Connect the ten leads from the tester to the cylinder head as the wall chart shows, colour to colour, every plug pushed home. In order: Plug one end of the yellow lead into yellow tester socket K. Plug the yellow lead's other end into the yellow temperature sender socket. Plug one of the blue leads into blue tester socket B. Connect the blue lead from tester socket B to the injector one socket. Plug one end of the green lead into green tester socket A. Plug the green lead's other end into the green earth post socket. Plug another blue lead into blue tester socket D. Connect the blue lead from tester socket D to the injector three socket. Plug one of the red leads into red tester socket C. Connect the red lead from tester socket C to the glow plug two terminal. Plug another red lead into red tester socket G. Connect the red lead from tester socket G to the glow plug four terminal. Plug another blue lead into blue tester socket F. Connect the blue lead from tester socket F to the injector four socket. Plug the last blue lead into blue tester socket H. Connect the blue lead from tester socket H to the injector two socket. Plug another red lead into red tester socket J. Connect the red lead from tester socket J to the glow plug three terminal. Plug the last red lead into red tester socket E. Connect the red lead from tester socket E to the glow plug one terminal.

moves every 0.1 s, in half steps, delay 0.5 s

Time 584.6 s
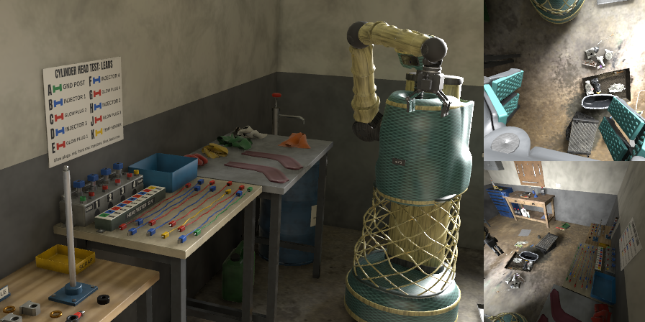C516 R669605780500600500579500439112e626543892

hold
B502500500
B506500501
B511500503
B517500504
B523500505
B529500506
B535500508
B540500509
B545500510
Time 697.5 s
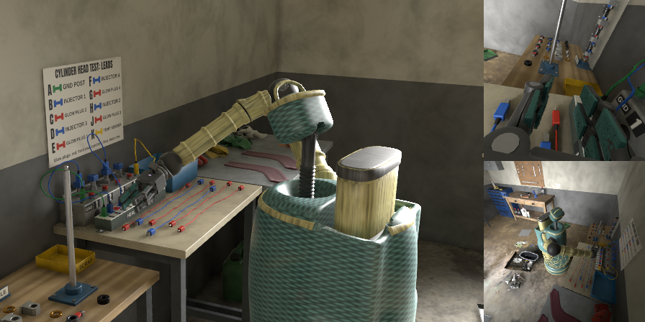C516 R412671710453535419413500550042e539591787

R485530489500506500500
R486544493500508500500
R493550496498506500500
R500544498
R500534500
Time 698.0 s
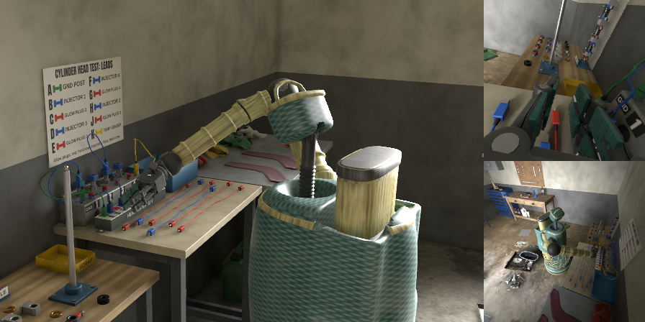C516 R412671709453535419413500550027e539591787

R500516498
R500506498
R500502500
R500500500500500500473
hold
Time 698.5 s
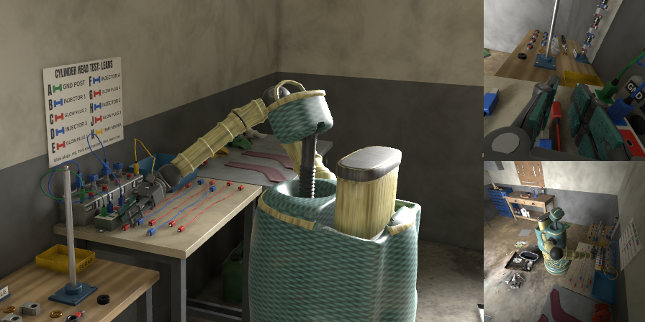C516 R410682708450534421415500553027e534600792

hold
hold
R500500500
hold
hold
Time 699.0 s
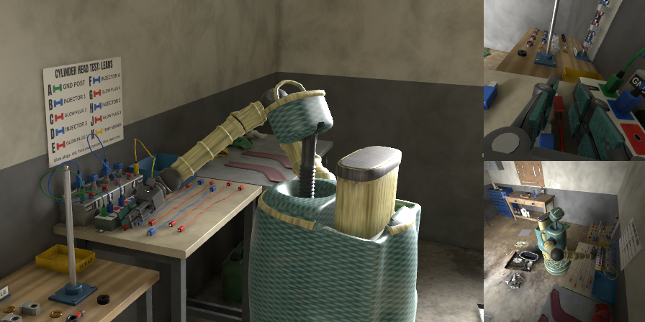C516 R410685708450534421416500554024e533602793

R508474498501498504500
R515448494503496512500
R515446494509490527500
R509458496512482540500
R508464498512482549500
R510464498514484550500
R512462499519488551500
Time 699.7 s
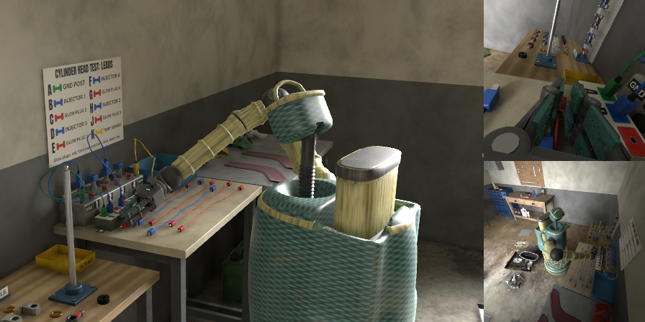C516 R411681708450533420415498553013e534601793

R512462497523490550500
R512460497526494547500
R512458497530496546500
R514458497533498543500
R518460500538502538500
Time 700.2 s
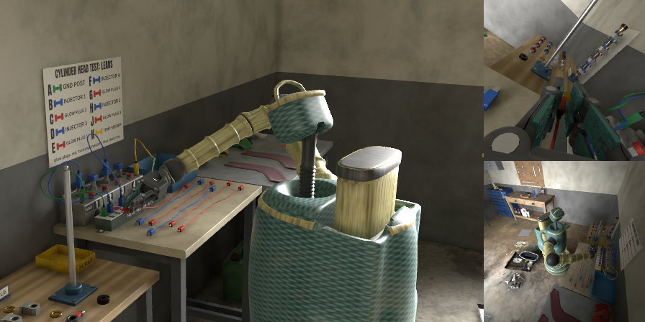C516 R414670707450523417418458538013e542608801

R527468502543504531500
R536480504547504524500
R537498507553504516500e554406442
R532516513556502509500e544396426
R515526519556502503500e520380398
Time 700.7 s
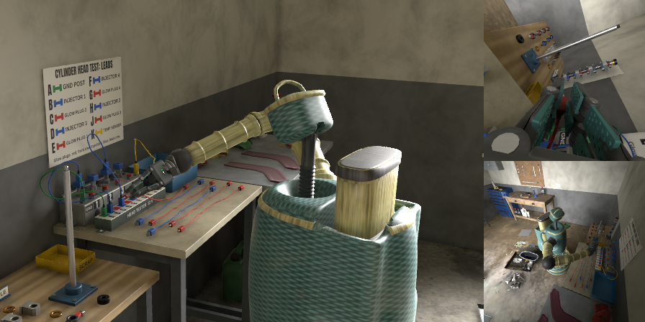C516 R417659706444523421444419517013e550613806

R497528523557502496500e497368369
R482524521557500490500e474370352
R474520519556498486500e458384346
R469518518556496484500e450404345
R469514516555494482500e443420341
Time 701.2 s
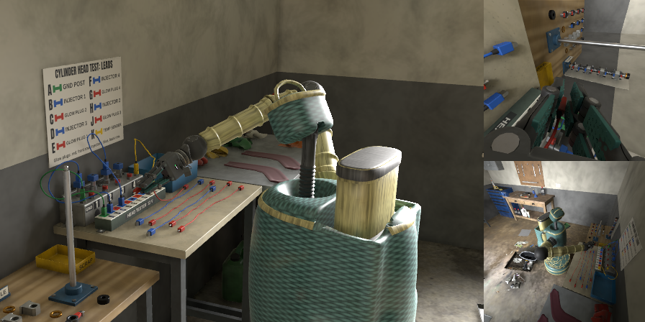C516 R426658710436547439460412473013e565588790

R471512515553492481500
R472512513553490481500
R472512511551486479500
R472512511550484477500
R471514515548484476500
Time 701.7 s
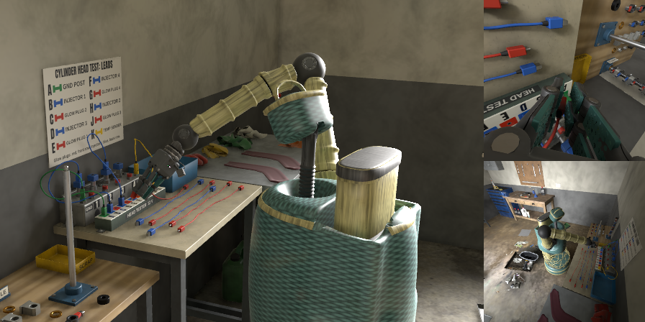C516 R420663714443575466456437436013e558565761

R466514514544484479500
R459518516528490487500
R457524517511498495500
R471518515
R489506505500500500500
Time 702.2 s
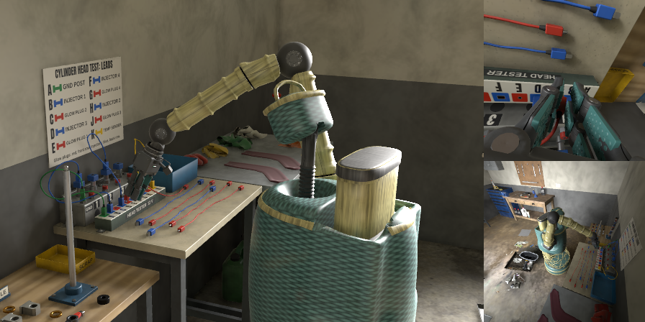C516 R413666718460592499459481411013e542553723

hold
hold
hold
hold
R502500500
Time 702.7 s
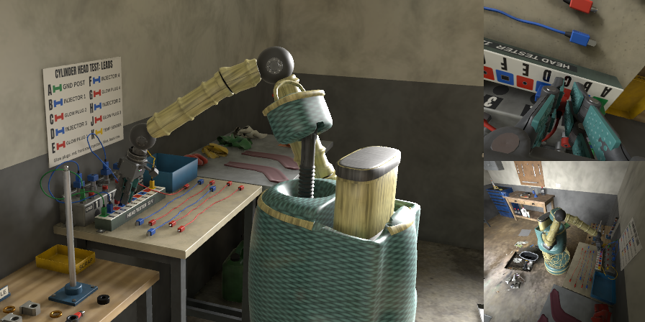C516 R404670722468594512464500407013e527556709

R502500501
hold
hold
hold
R496506499502500500500
R492512500
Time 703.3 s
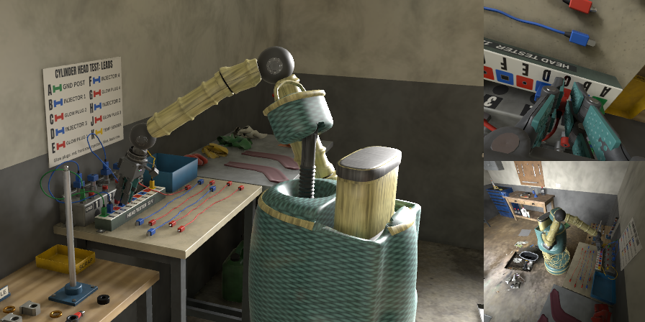C516 R404670722468594512464500407013e527556709

R490514500
R492510502
R496508501
R498510499
R498514499
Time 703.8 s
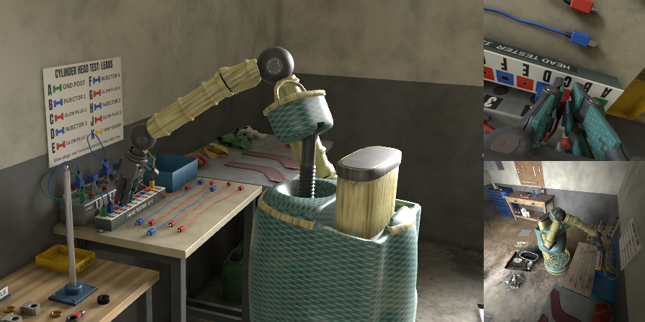C516 R404671722468594513464500407013e527556709

R498520499
R498524499
R498524500
R496518501497500495500
R496514501496500493500
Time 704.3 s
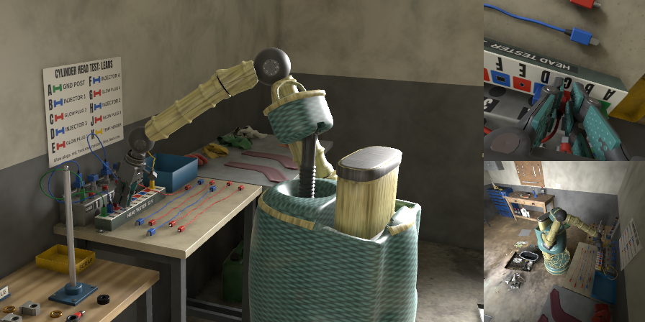C516 R403673722468594513463501407013e524557708

R498508499499500494500
R500506498500500500500
R500504498
hold
hold
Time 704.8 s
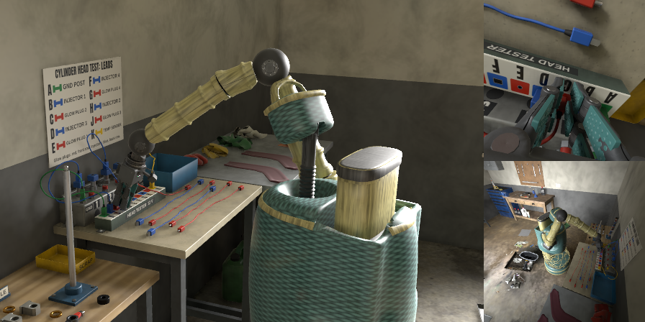C516 R403675722468594513463500407013e523557708

R500504500500500500510
hold
hold
hold
R509484496
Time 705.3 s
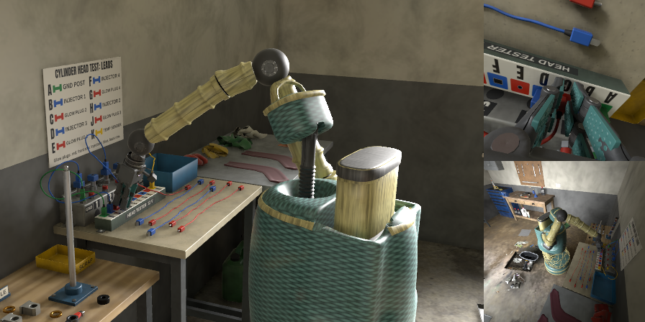C516 R403675722468594513463501407013e523557708

R524460490
R549442480503496495500
R573442470507490488500e574472490
R588450464511480479500e573476488
R592460465517472469500e561482487
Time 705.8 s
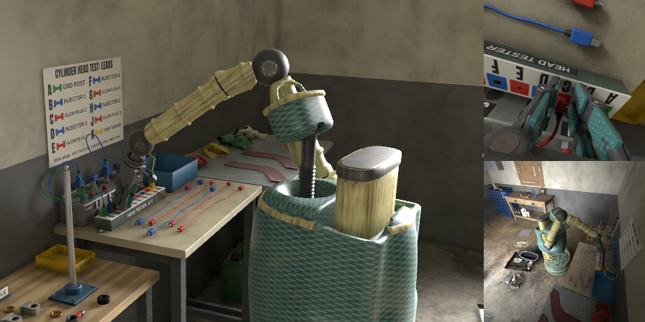C516 R403675722468594513463501407023e523557708

R591468467520468464500e548488513
R591468476520468462500e543494543
R583470504520468462500e529502577
R565476546522468462500e507516614
R540486581522468462500e484532638
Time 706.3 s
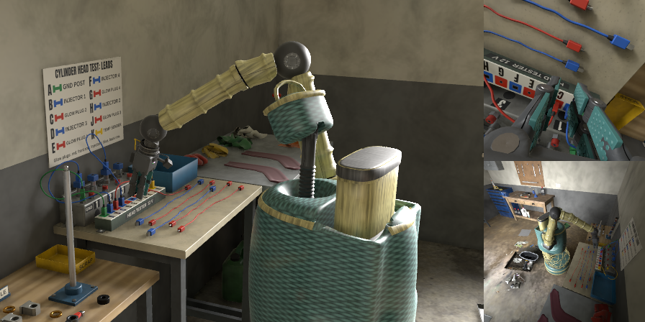C516 R420661716476596517474510404023e539551705

R520494598522468462500e467548642
R513494602522468462500e464546612
R509496603522468462500e471532565
R508496601522468464519e477518530
R508494601524468463500e481512517
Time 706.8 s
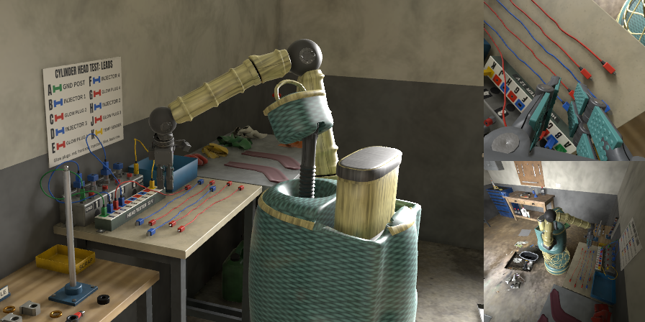C516 R442654721503594535514534407023e548553728

R509494603524468463500e485510514
R509494603524466463500e489510513
R508494601522466464500e493508514
R508494601522466464500e495508514
R509496603524468463500e499508515
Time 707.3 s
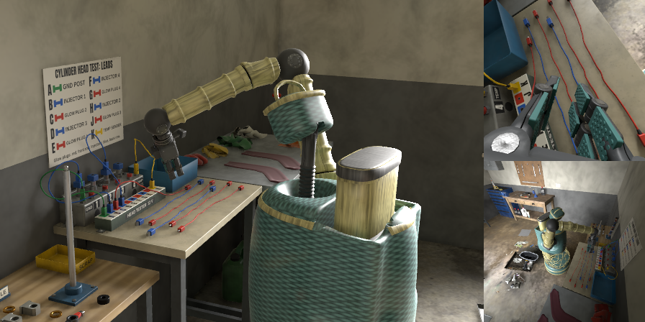C516 R445652749519581555553539425042e542561746

R511498602524468463500e501508514
R508506601524466463500e502506516
R508518599522466464500e498508517
R506536593521468466500e493514520
R508552591521470468500e488518526
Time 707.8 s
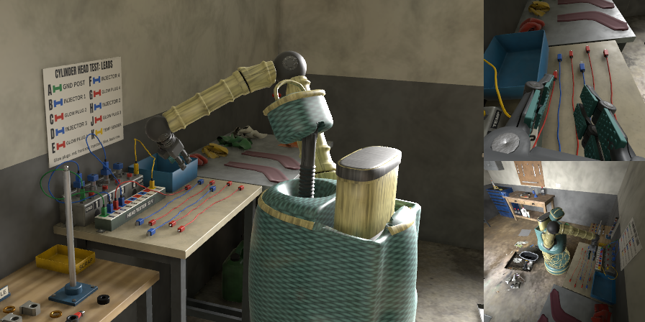C516 R447650773523563574581530450042e541563749

R506548568515476476500
R504524532
R501506506503496497500
R500500498
hold
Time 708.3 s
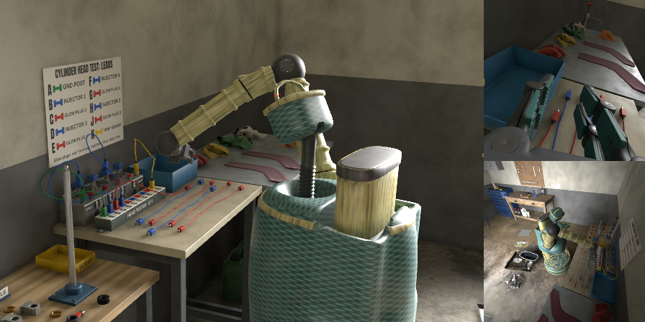C516 R449655800515540590598507480042e540566754

hold
hold
R498500499
R498500499
R498498499
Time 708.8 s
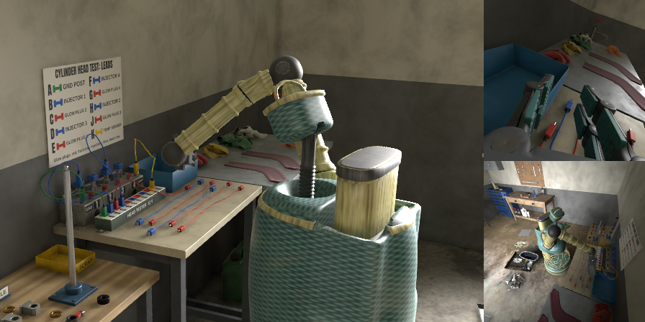C516 R449660807511534593599500488042e539568757

hold
hold
R500500498500500500460
R500500498500500500460
R500500500500500500460
hold
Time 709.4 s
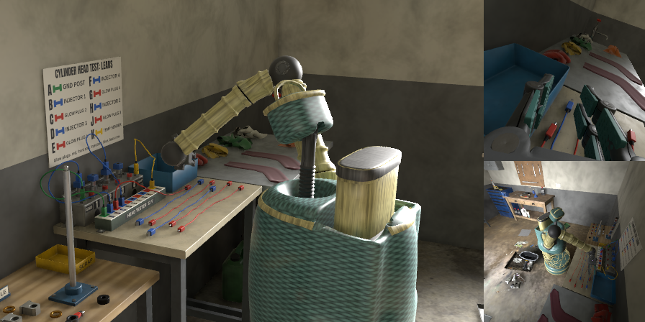C516 R449660806511534593599500488042e538568757

hold
hold
R502502501
R502516510500498500500
R502534516500496500500e492514518
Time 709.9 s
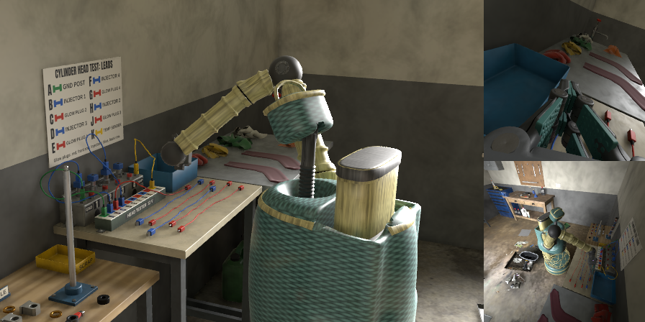C516 R449660806511534593599500488000e538568757

R501554512502496500500e479520524
R501566504e466524521
R500572500e459526516
R500568498e463526515
R500552498
R500530500
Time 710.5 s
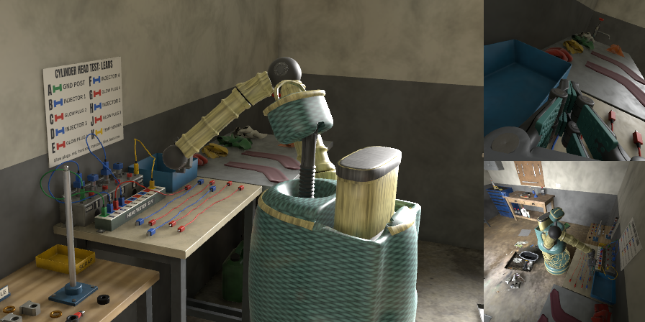C516 R449665809509534593599500490000e537569759

R505510497
R511506493498500500500
R517506492
R517504492
R511490493e521492503
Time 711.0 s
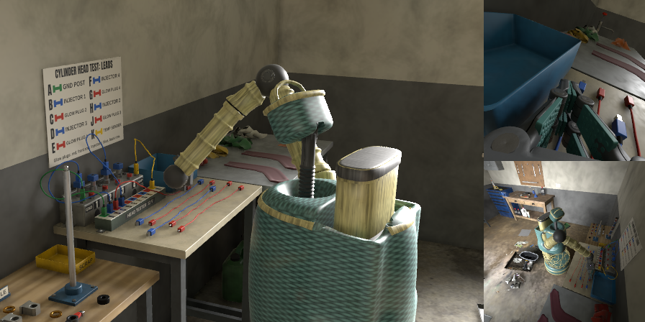C516 R449682809509533594600500491000e528576763

R506470499498502499536e526488498
R500444498498506500500e528480489
R496432493500508500500e524476480
R492426492500510500500e519476475
R492432494500510500500e515480476
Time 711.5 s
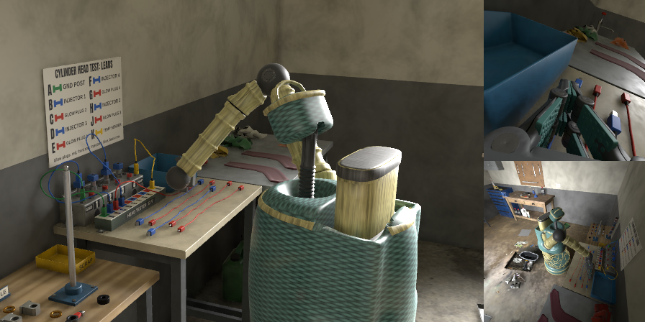C516 R452682807508533594600501491000e528575762

R495448497e514486482
R500470498e510492491
R500486500e505496497
hold
R500500498
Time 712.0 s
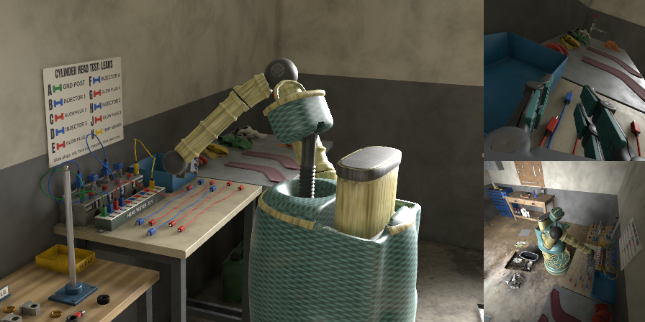C516 R451664806515534593599501484042e536569758

hold
hold
hold
R500500500500500500489
hold
hold
